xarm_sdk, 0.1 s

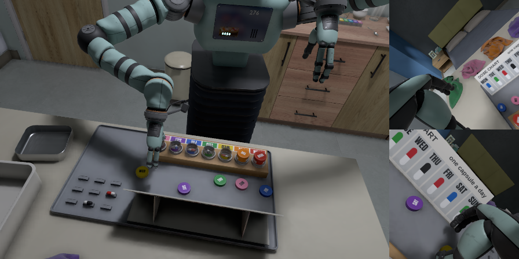R 517 -260 81, 0 0 -100, 99 -15 0, 46, tips 13 10 104, 17 69 105, 3 68 105. L 474 107 391, 0 0 -100, -100 0 0, 81, tips 13 10 103, 18 -89 104, 3 -90 105. Base. Camera 1042 -196 721, -71 5 -70, 0 100 7
right.set_servo_cartesian([517.0, -260.0, 81.1, -179.8, -0.2, 81.6])
right.set_gripper_position(481)
right.move_thumb(12.7, 10.3, 104.5)
right.move_index(17.4, 68.7, 105.0)
right.move_middle(3.3, 68.4, 105.4)
left.set_servo_cartesian([473.6, 106.7, 390.8, 179.9, 0.0, -90.0])
left.set_gripper_position(850)
left.move_thumb(12.7, 10.3, 103.3)
left.move_index(17.8, -89.0, 104.3)
left.move_middle(3.4, -89.5, 105.2)
base.move(0.0, 0.0, 0.0)

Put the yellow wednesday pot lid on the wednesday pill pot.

right.set_servo_cartesian([522.3, -297.1, 67.3, -179.8, 0.0, 81.5])
right.set_gripper_position(486)
right.move_thumb(12.8, 10.1, 104.5)
right.move_index(17.4, 68.4, 105.0)
right.move_middle(3.4, 68.4, 105.3)
left.set_servo_cartesian([473.8, 106.5, 390.8, 179.9, 0.0, -90.0])
base.move(-0.1, -0.2, 0.0)
